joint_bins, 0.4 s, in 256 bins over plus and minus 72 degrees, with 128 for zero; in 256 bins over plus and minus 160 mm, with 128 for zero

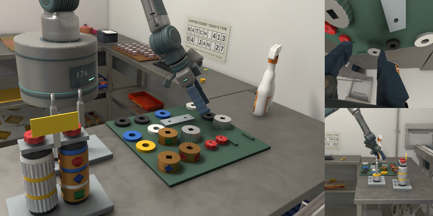R joints 6 51 99 86 24 -114, 709 27 94, 47 35 -81, -50 86 9, 64. Torso joints 249. Camera 1083 -844 477, -48 78 -41, 83 55 7

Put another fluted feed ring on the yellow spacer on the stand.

120 137 112 114 127 145 182 128
